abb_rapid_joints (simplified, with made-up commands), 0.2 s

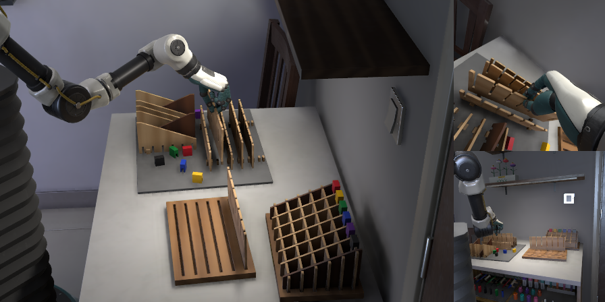R joints 28 10 74 -18 -72 42, 579 -381 132, 3 -4 -100, 73 -68 5, 0, tips 15 38 124, 23 52 126, 7 54 125, -10 40 60, -21 40 55. Torso joints 442. Base. Camera -685 -1569 1067, 63 57 -53, 67 -74 -1
MoveAbsJ [28.2,9.6,74.0,-17.7,-71.8,41.7], v10, fine, tool0;
g_MoveTo 0.0;
Set_thumb [14.7,38.4,124.2];
Set_index [23.3,52.0,126.2];
Set_middle [7.1,53.6,124.8];
Set_ring [-9.7,40.3,60.3];
Set_little [-20.7,39.9,54.5];
Set_torso [441.8];
Set_base [0.0,0.0,0.0];

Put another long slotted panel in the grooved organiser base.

MoveAbsJ [29.3,12.3,80.7,-12.2,-76.9,35.5], v300, fine, tool0;
Set_thumb [16.9,55.0,117.7];
Set_index [20.8,41.4,122.2];
Set_middle [6.0,45.9,121.0];
Set_ring [-9.7,41.3,57.3];
Set_little [-20.6,39.6,53.1];
Set_base [-0.1,-0.1,0.0];
